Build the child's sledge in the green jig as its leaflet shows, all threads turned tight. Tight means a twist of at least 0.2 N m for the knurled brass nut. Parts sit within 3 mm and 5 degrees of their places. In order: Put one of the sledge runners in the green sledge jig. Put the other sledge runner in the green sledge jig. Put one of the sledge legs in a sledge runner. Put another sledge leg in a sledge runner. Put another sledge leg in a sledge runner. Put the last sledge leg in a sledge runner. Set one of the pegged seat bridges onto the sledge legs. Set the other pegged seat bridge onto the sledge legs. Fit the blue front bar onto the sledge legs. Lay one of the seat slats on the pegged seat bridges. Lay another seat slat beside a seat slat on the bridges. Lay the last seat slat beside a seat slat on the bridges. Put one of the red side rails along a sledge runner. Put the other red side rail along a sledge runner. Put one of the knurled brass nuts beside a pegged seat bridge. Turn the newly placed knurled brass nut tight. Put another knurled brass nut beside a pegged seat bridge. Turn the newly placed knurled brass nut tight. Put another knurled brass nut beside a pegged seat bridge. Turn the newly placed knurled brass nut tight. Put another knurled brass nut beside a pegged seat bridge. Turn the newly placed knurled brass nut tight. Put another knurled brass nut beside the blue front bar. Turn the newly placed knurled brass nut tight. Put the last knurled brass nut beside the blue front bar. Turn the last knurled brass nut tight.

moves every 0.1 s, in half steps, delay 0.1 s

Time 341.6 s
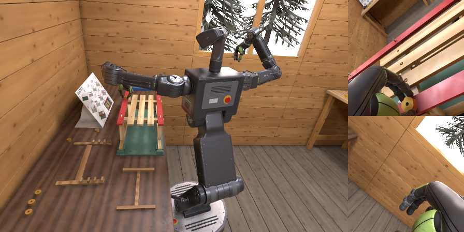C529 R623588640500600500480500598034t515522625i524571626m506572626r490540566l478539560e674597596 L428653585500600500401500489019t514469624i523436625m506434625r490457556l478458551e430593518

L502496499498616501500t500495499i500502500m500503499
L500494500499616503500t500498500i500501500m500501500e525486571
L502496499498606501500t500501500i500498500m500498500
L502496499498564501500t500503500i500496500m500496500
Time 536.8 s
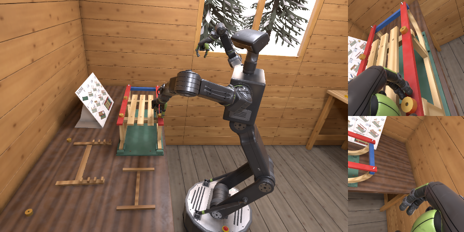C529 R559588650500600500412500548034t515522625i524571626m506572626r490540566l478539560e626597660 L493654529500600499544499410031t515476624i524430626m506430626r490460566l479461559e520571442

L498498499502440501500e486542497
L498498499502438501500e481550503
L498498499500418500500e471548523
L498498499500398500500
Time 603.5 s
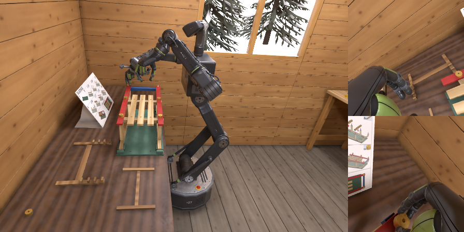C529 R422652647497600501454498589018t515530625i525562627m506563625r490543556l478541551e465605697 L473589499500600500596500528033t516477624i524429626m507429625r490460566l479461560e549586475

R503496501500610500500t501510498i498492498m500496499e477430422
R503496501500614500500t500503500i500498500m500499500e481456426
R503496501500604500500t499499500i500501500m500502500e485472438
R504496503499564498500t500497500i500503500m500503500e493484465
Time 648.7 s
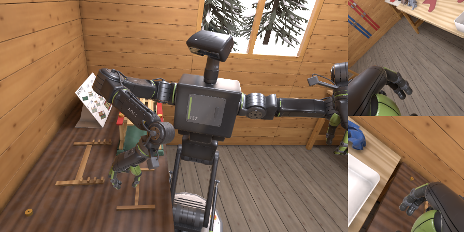C529 R474635373500600501400500494033t515522624i524571625m506571625r490540566l479539559e447571430 L631589380500600500501500600033t516477624i524429626m507429625r490460566l479461560e676586446

hold
hold
hold
hold
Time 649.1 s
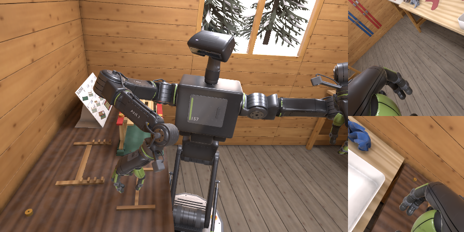C529 R476635371500600500400500492033t515522624i524571625m506571625r490540566l479539559e449571427 L633589381500600500500500600033t516477624i524429626m507429625r490460566l479461560e677586447

hold
hold
hold
hold
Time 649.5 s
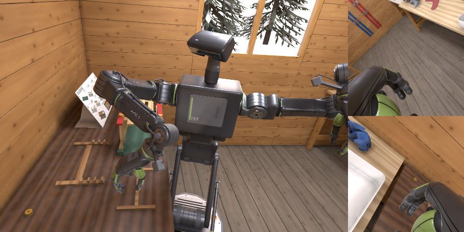C529 R477635371500600500400500492033t515522624i524571625m506571625r490540566l479539559e449571427 L633589380500600500500500600033t516477624i524429626m507429625r490460566l479461560e677586447

hold
R496500504t500499500i500502500m500502500
R481508507
R462518509500498500500
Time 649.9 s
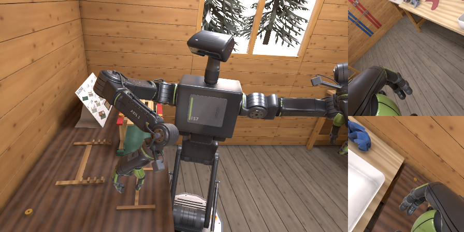C529 R476635371500600500400500492034t515522624i524571625m506571625r490540566l479539559e449571427 L633589380500600500500500600033t516477624i524429626m507429625r490460566l479461560e677586447

R436528514500496500500
R419536519500496500500
R406544523500494500500e444520548
R399548524500494500500
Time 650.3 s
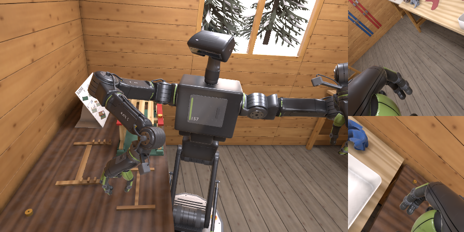C529 R464641373500600500401500490036t515522624i524573625m506573625r490540566l479539559e441575433 L633589380500600500500500600033t516477624i524429626m507429625r490460566l479461560e677586447

R396548524500494500500
R396548524500494500500
R399548524499494501500
R399548524499496501500e456546558
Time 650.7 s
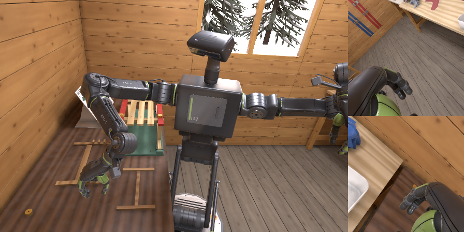C529 R443651378500600501401501485036t515522624i524573625m506573625r490540566l479539559e429581444 L633589380500600500500500600033t516477624i524429626m507429625r490460566l479461560e677586447

R398548523500496500500
R398548523499494499500e469544554
R399548524499494501500e475538552
R399548524499494501500
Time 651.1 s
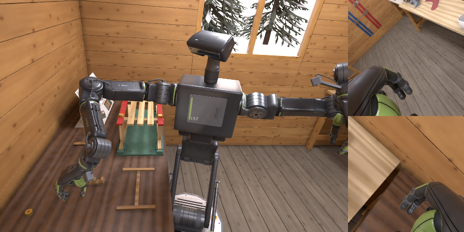C529 R421662382501600501402501481036t515522624i524573625m506573625r490540566l479539559e421590456 L633589380500600500500500600033t516477624i524429626m507429625r490460566l479461560e677586447

R399546524499494501500
R399546524499494501500
R400548523499494501500
R399548522
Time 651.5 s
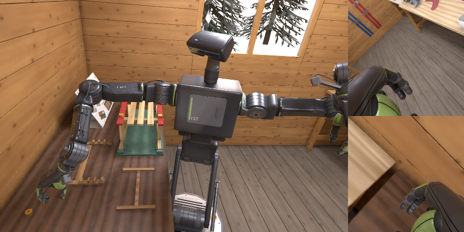C529 R399673387500600501403500477036t515522624i524573625m506573625r490540566l479539559e417596465 L633589380500600500500500600033t516477624i524429626m507429625r490460566l479461560e677586447

R399548522499496501500
R402546522499494501500
R412544521499494501500
R426538515497496500500
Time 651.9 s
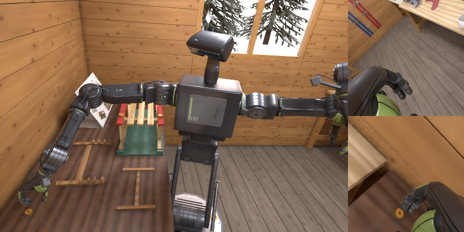C529 R377684391500600501404500473036t515522624i524573625m506573625r490540566l479539559e417602466 L633589380500600500500500600033t516477624i524429626m507429625r490460566l479461560e677586447

R452532507
R474526505
R493514501
hold
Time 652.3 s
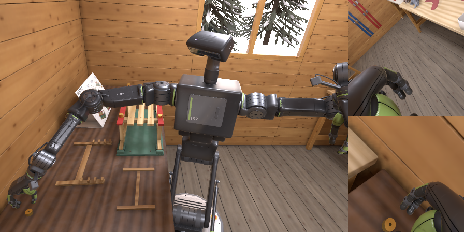C529 R365692394500600500404500471036t515522624i524573625m506573625r490540566l479539559e418606462 L633589380500600500500500600033t516477624i524429626m507429625r490460566l479461560e677586447

hold
R501498501
R501498501500498500500
hold
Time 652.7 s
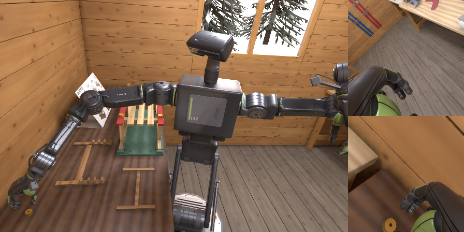C529 R365692394500600500404500471036t515522624i524573625m506573625r490540566l479539559e419607462 L633589380500600500500500600033t516477624i524429626m507429625r490460566l479461560e677586447

R501498501500500500500
R501500501
R503514500500498500500
R506528497500496500500
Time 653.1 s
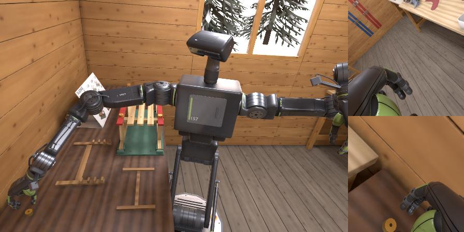C529 R365693394500600500404500471036t515522624i524573625m506573625r490540566l479539559e419607462 L633589380500600500500500600033t516477624i524429626m507429625r490460566l479461560e677586447

R504534496
R503532497500498500500
R501528501
R501524501
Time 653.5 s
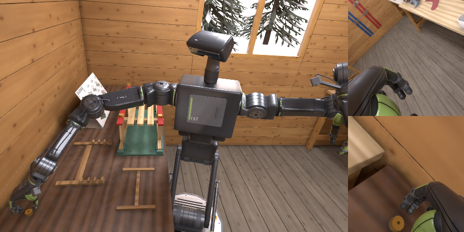C529 R366700393501600500405501469036t515522624i524573625m506573625r490540566l479539559e420611458 L633589380500600500500500600033t516477624i524429626m507429625r490460566l479461560e677586447

R501514501
hold
hold
hold
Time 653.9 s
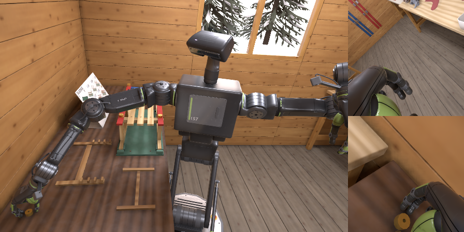C529 R366704393501600500405501469036t515522624i524573625m506573625r490540566l479539559e421614457 L633589380500600500500500600033t516477624i524429626m507429625r490460566l479461560e677586447

Rt500505500i500495500m500495500
hold
Ri500495500m500495500
Rt500504500i500495500m500495500
Ri500495500m500495500
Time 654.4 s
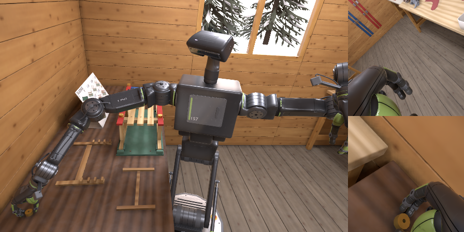C529 R366704393500600500405500469027t515526624i524568625m506568625r490540566l479539559e421614457 L633589380500600500500500600033t516477624i524429626m507429625r490460566l479461560e677586447

Rt500503500i500495500m500495500
Rt500499500i500494500m500497500
Rt501503499i500498499m500498499
Rt501508498i499498499m500497498r500500498l500500499
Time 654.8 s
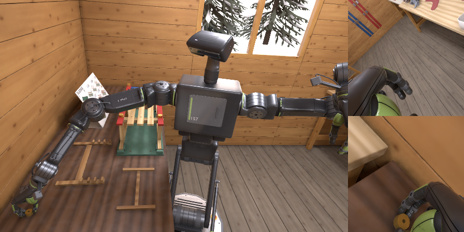C529 R366704393500600500405500469021t515527624i524563626m506564626r490540566l479539559e421613457 L633589380500600500500500600033t516477624i524429626m507429625r490460566l479461560e677586447

Rt501512497i499498498m500497498r500500497l501500497
Rt501509498i499498499m500498499
Ri499496499m500497499r500500497l501501497
Rm500496499r500500497l501501498
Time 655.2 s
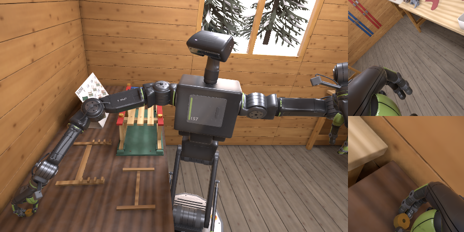C529 R366704393500600500405500469020t515529624i524564625m506564625r490540563l479539557e421614457 L633589380500600500500500600033t516477624i524429626m507429625r490460566l479461560e677586447

Rl500500498
Rr500500497l500500498
Ri500495499l500500498
Rt500508498r500501497l500501498
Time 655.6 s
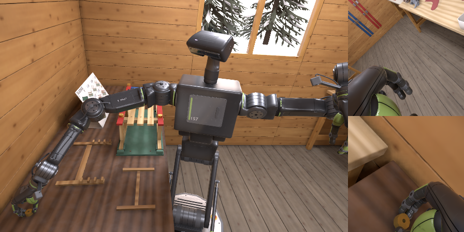C529 R366704393500600500405500469020t515529624i524564625m506563625r490540560l479540554e421614457 L633589380500600500500500600033t516477624i524429626m507429625r490460566l479461560e677586447

R504496502m500496498l500501498
hold
Rm500495498r499501499l500501499
Rt500509498r499501499
